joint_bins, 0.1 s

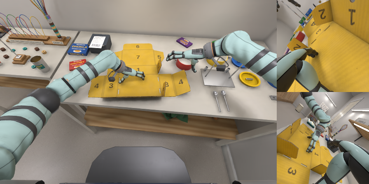R joints 51 64 -44 92 131 -62 -36, 518 -196 136, 8 26 -96, 28 92 27, 81, tips 13 -31 90, 18 110 90, 3 110 91. L joints 55 27 -48 71 97 -71 -23, 534 38 -1, 1 0 -100, -19 98 0, 81, tips 13 28 92, 16 -106 92, 3 -109 90. Torso joints 259. Base. Head 0 52. Camera 120 0 551, 53 0 -85, 0 -100 0

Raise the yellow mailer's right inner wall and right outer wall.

122 128 133 123 137 123 117 255 128 131 131 128 124 131 128 125 131 128 128 128 128 128 128 128 255 128 128 128 128 128 128 128 128 128 128 128 128 128 128 128
